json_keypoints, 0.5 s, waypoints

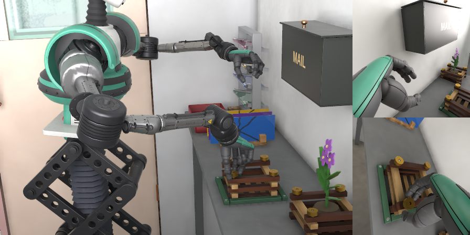R 449 -183 87, 0 -1 -100, 51 86 -1, 30, tips 15 25 125, 24 69 126, 6 70 125, -10 40 65, -21 39 58. L 519 170 291, 11 -70 -71, -85 30 -43, 32, tips 15 -23 124, 24 -71 125, 6 -70 125, -10 -40 66, -21 -39 59. Base. Camera 402 -1432 641, -8 95 -29, 100 8 -4
{"right": {"points": [448.7, -181.2, 207.3, 436.0, -204.0, 87.6, 461.5, -161.1, 87.1], "thumb": [15.2, 24.6, 124.7], "index": [24.1, 69.3, 125.7], "middle": [5.8, 69.7, 125.0], "ring": [-9.6, 40.0, 64.8], "little": [-21.3, 39.3, 58.0]}, "left": {"points": [506.1, 253.4, 375.9, 496.9, 177.4, 279.9, 541.2, 161.6, 302.3], "thumb": [14.7, -23.3, 124.2], "index": [23.9, -70.5, 125.3], "middle": [6.0, -70.3, 124.9], "ring": [-9.8, -39.9, 65.9], "little": [-21.1, -38.8, 59.4]}, "base": [0.0, 0.0, 0.000]}

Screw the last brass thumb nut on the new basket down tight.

{"right": {"points": [449.1, -181.9, 208.4, 460.9, -204.3, 88.5, 438.0, -159.4, 88.4], "thumb": [15.4, 24.6, 124.8], "index": [24.2, 69.9, 125.7], "middle": [5.8, 70.3, 125.0], "ring": [-9.7, 40.0, 65.4], "little": [-20.9, 39.3, 59.2]}, "left": {"points": [506.3, 253.6, 375.9, 497.1, 177.6, 279.9, 541.5, 161.9, 302.2], "thumb": [14.5, -23.1, 124.3], "index": [23.8, -70.1, 124.9], "middle": [6.0, -69.9, 124.9], "ring": [-9.8, -39.8, 65.9], "little": [-20.5, -38.9, 58.7]}, "base": [-0.1, -0.2, 0.000]}
